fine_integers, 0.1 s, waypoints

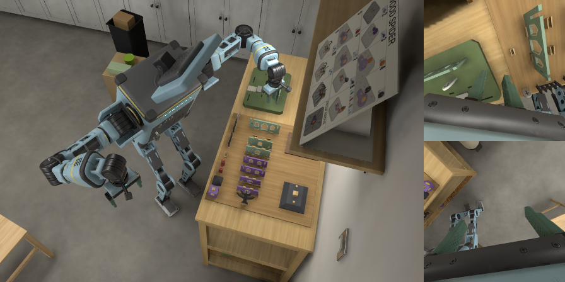R 355 -431 387, 0 0 -100, 0 -100 0, 110. L 319 505 155, 0 0 -100, -9 -100 0, 31. Base. Camera 1019 -601 1634, -41 38 -83, 69 72 -1
35471,-43122,38678,-31409,-8,-66,11000,31882,50482,15496,31362,-1398,65,3070,0,0,0

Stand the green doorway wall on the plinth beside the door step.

35473,-43131,38654,-31408,3,-7,11000,32626,48373,15496,31291,1064,57,3070,-27,-47,3
